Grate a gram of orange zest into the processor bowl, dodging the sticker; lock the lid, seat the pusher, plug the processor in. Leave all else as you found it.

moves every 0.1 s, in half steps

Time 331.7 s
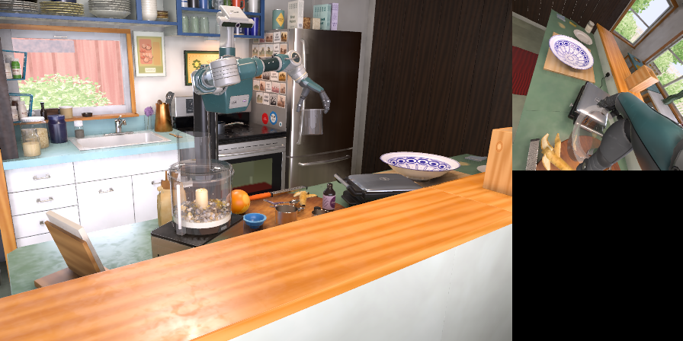C516 R556548669501600500600499499096t515485621i522602625m504595626r488592622l472593608e467510616

R425452443499526502500
R424458440499526502500
R424464437501526503500i497487503
R424468437501526503500
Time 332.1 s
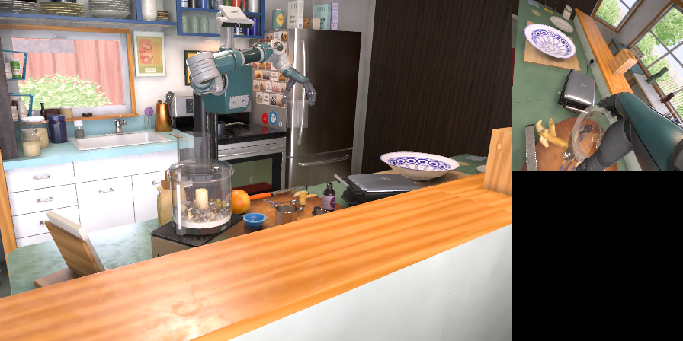C516 R539539655501600500598499479096t515485621i522602625m504595626r488592622l472593608e448507613

R422468436499526502500e406500497
R422472436499526502500e405504502
R422474436499524502500e409510507
R422474436499524502500e411514511
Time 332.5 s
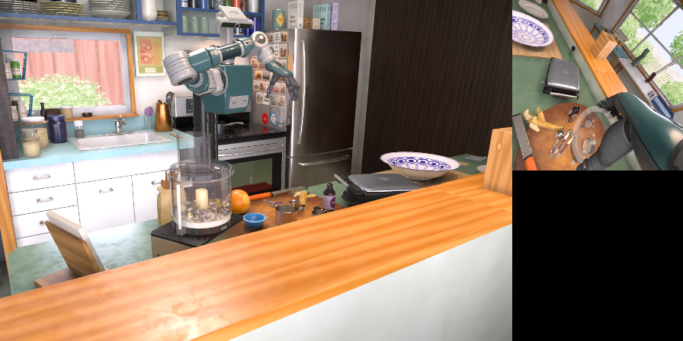C516 R522533640501600500592500460096t515485621i521602625m504594626r488592622l472593608e428508613

R422472436499526502500e416516514
R422472436499526502500e421518517
R423474435499526502500
R423474435500526500500
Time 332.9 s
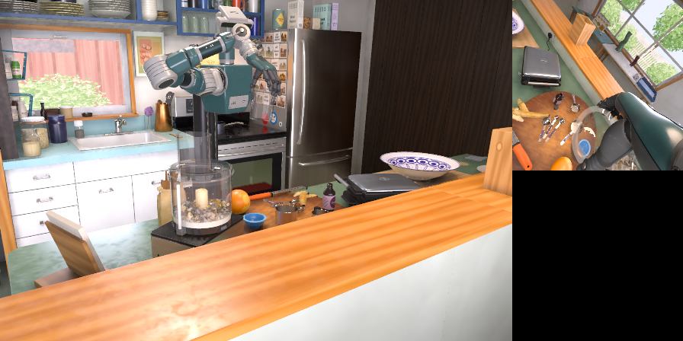C516 R504527625500600500582500443096t515485621i521602625m504594626r488592622l472593608e411512617

R422472436500526500500
R422472436499526502500
R422472436499526502500
R429474441499524502500
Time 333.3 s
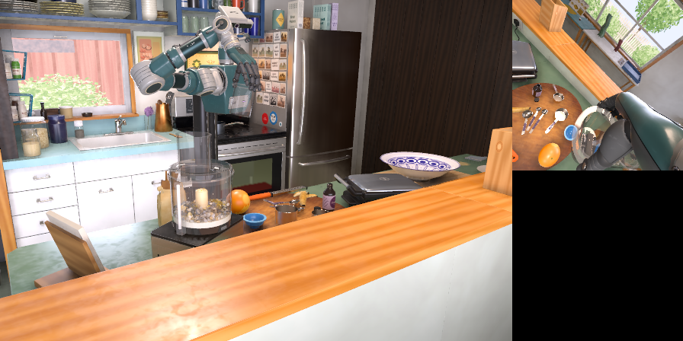C516 R487522610501600501569500428096t515485621i521602625m504594626r487592622l472593608e399517621

R456484466499514502500
hold
R502498504
hold
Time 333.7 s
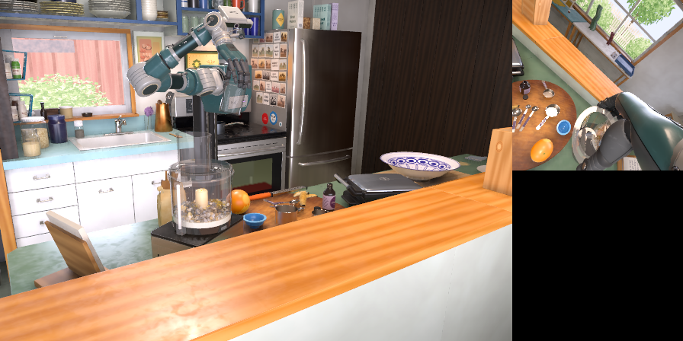C516 R481520605500600501565500424096t515485621i521602625m504594626r487592622l472593608e397518623

hold
hold
hold
R498498506
